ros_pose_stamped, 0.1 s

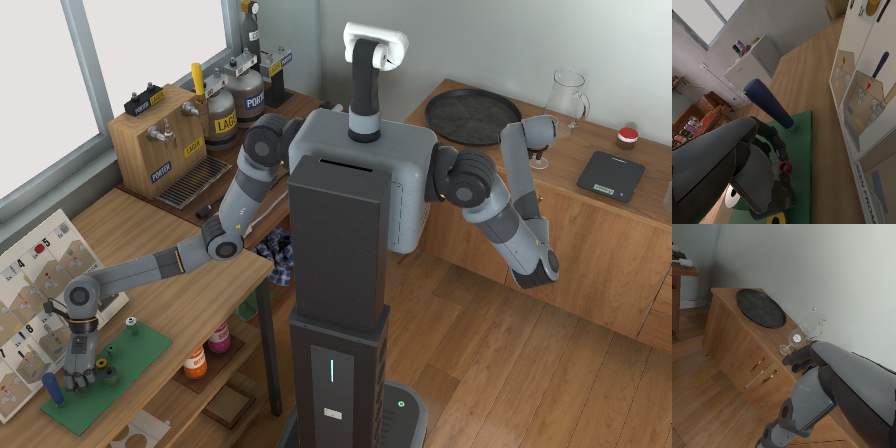R 512 -324 212, 0 0 -100, 100 0 0, 96, tips 17 -13 122, 29 106 123, 6 107 125, -18 107 121. L -372 552 14, 0 -1 -100, 94 33 0, 6, tips 17 -30 107, 25 -59 109, 6 -44 70, -13 -40 62. Base. Camera -1064 -322 1395, 69 24 -68, 32 -95 -1
right_pose: {position: {x: 0.5115, y: -0.3242, z: 0.2117}, orientation: {x: -0.707, y: -0.707, z: 0.000, w: 0.000}}
right_gripper: {position: 0.0960}
right_thumb: {thumb_x: 0.0168, thumb_y: -0.0127, thumb_z: 0.1219}
right_index: {index_x: 0.0291, index_y: 0.1060, index_z: 0.1235}
right_middle: {middle_x: 0.0056, middle_y: 0.1070, middle_z: 0.1246}
right_ring: {ring_x: -0.0180, ring_y: 0.1068, ring_z: 0.1211}
left_pose: {position: {x: -0.3723, y: 0.5516, z: 0.0139}, orientation: {x: 0.580, y: 0.815, z: -0.002, w: 0.001}}
left_gripper: {position: 0.0055}
left_thumb: {thumb_x: 0.0173, thumb_y: -0.0297, thumb_z: 0.1073}
left_index: {index_x: 0.0251, index_y: -0.0592, index_z: 0.1087}
left_middle: {middle_x: 0.0056, middle_y: -0.0442, middle_z: 0.0700}
left_ring: {ring_x: -0.0132, ring_y: -0.0403, ring_z: 0.0619}
base: {forward: 0.0000, left: 0.0000, turn_left: 0.000}

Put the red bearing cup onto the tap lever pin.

left_pose: {position: {x: -0.3723, y: 0.5516, z: 0.0238}, orientation: {x: 0.580, y: 0.815, z: -0.003, w: 0.002}}
left_gripper: {position: 0.0000}
left_thumb: {thumb_x: 0.0182, thumb_y: -0.0328, thumb_z: 0.1062}
left_index: {index_x: 0.0251, index_y: -0.0553, index_z: 0.1073}
left_middle: {middle_x: 0.0056, middle_y: -0.0442, middle_z: 0.0670}
left_ring: {ring_x: -0.0132, ring_y: -0.0403, ring_z: 0.0589}
